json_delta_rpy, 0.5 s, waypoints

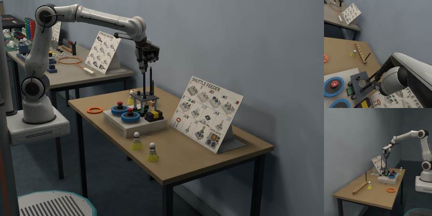R 599 -145 322, 5 5 -100, 79 60 7, 0, tips 22 52 176, 23 81 178, 9 63 91, -14 60 81, -31 59 74. Base. Camera -409 -1990 875, 49 80 -35, 86 -52 0

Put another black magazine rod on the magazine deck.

{"arm": {"position": {"x": 0.2, "y": 0.2, "z": -7.5}, "thumb": {"thumb_x": 1.0, "thumb_y": 6.3, "thumb_z": -1.8}, "index": {"index_x": 0.5, "index_y": -4.9, "index_z": -1.5}, "middle": {"middle_x": -0.1, "middle_y": -0.1, "middle_z": -0.2}, "ring": {"ring_x": -0.3, "ring_y": -0.4, "ring_z": -0.2}, "little": {"little_x": 0.5, "little_y": 0.0, "little_z": -0.1}}, "base": {"forward": 0.0, "left": 0.1, "turn_left": 0.0}}
